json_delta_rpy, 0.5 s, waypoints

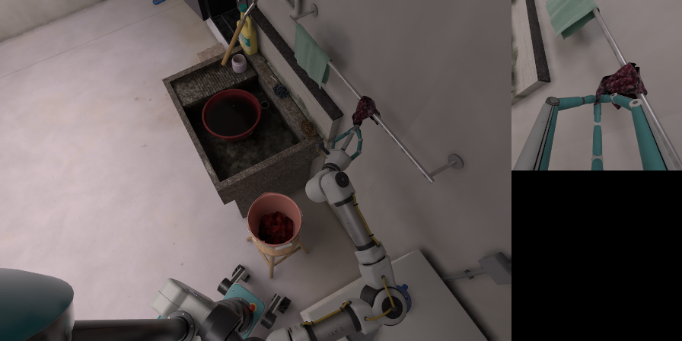R 815 -100 1281, 98 5 -19, 14 -86 49, 2, tips 0 -7 198, 6 5 200, -6 5 198. Base. Camera 169 -211 2230, 30 31 -90, 57 -82 -9

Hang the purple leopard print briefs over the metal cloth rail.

{"arm": {"position": {"x": 2.4, "y": -0.6, "z": 11.4}, "grip": 0.40, "thumb": {"thumb_x": 0.0, "thumb_y": 37.3, "thumb_z": -19.4}, "index": {"index_x": -48.5, "index_y": -29.5, "index_z": -34.4}, "middle": {"middle_x": 45.8, "middle_y": -28.2, "middle_z": -31.0}}, "base": {"forward": 0.0, "left": -0.2, "turn_left": 0.0}}
